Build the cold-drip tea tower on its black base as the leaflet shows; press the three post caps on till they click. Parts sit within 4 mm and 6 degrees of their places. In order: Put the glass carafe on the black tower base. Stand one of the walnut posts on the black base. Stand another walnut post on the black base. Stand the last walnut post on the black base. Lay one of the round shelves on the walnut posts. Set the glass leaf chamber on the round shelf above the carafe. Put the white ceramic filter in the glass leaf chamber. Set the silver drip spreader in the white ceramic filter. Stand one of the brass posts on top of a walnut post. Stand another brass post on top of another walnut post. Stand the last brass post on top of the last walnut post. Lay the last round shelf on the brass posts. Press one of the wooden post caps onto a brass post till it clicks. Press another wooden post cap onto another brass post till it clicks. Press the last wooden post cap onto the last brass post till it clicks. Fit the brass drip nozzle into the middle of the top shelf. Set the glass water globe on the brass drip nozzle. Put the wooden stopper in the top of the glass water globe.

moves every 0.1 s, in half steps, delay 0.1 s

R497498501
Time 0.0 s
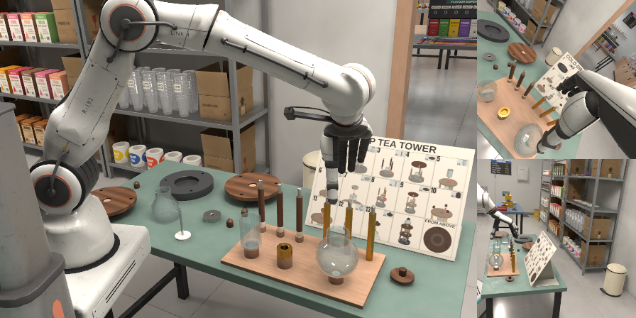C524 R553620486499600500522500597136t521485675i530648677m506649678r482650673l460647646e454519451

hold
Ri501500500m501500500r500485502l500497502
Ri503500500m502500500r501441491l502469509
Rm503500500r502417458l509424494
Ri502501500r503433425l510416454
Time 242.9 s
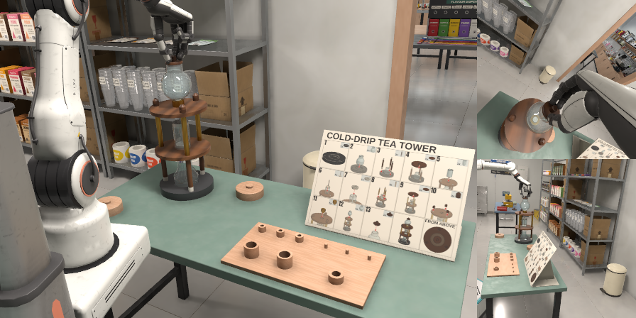C524 R443563611502600501555498584021t521545676i533589678m509587677r486558591l470556583e412510479

R501528498t501503500i500498500r500501496l500501497
R501532498l500501497
R499534497r500501497l500501497
Rt501502499m500501500l500500499
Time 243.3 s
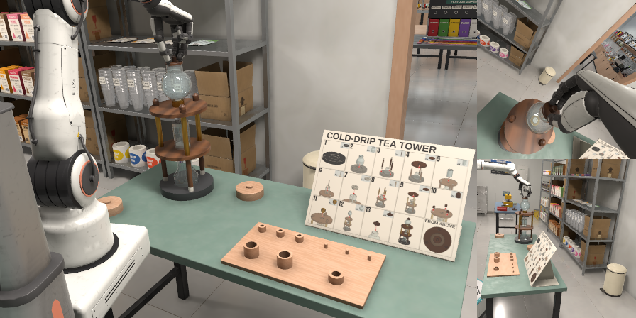C524 R443564611502600503555497584021t521544677i534588677m509585677r486558586l470557578e412510478

R498528499i500499500r499500501l501499501
R500516500t500501500i500500501m500501501r499500503l501499502
R499504497l501499502
R499492497t501504499i500499500m500499500
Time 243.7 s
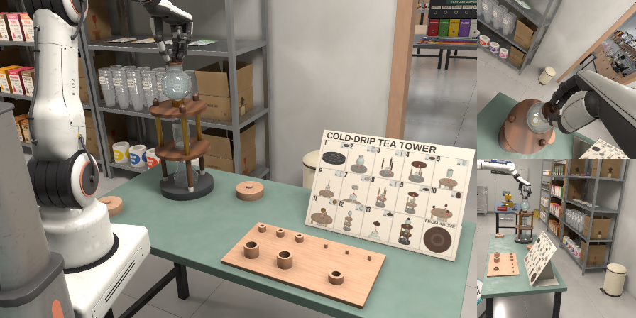C524 R443564611502600503555497584021t521544676i534588678m509586677r486558586l470557578e412510478

R499488497m500500499
R501488498t500498500i500501500m500502500r500499507l500499506
Rt500497501m500503501
Rr500499504l501499503
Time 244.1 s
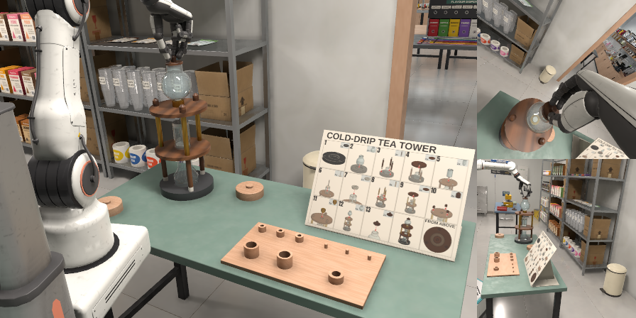C524 R443562611502600500555499584018t522547676i534587678m509587677r486558589l470556581e412511479

Rr500500501l501500501
R499490497t500494500i500506500m500506500
R499478497t500489500i500511500m500511500
R500462496
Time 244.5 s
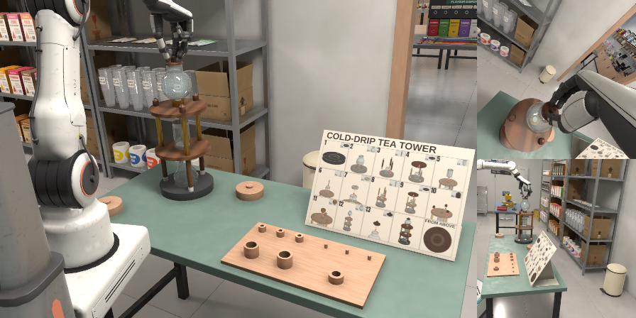C524 R443561611502600500555499584026t521543677i534590678m509590678r486557594l470555585e412511479

R502448497
R502440497
R501438498
R499444497
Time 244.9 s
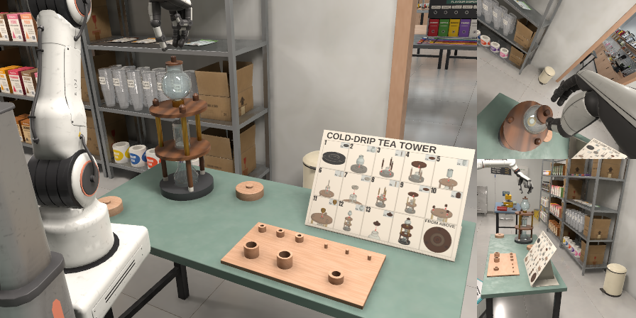C524 R443551611502600500555499584044t521534676i534599678m509599678r486557594l470555585e412511481

R499458497
R501474498
R501490498
hold
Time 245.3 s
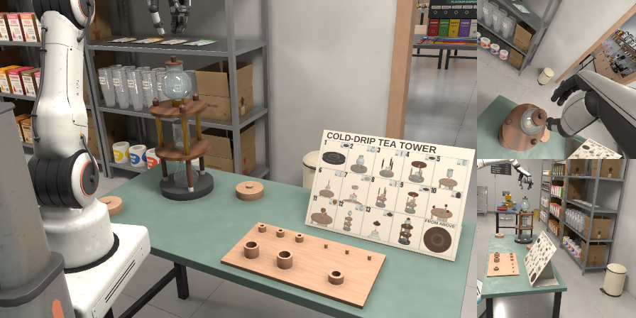C524 R443542611502600500555499584044t521534676i534599678m509600678r486557594l470555585e413512484

hold
R500498496
hold
hold
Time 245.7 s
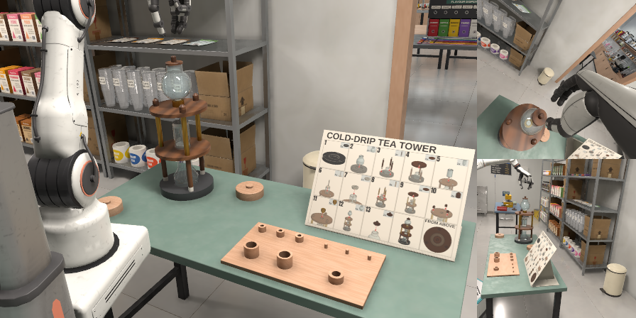C524 R443542611502600500555499584044t521534676i534599678m509600678r486557594l470555585e413512484

hold
hold
hold
hold
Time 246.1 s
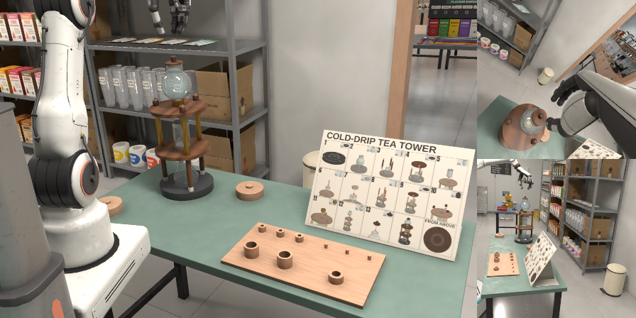C524 R443542611502600500555499584044t521534676i534599678m509600678r486557594l470555585e413512484

done
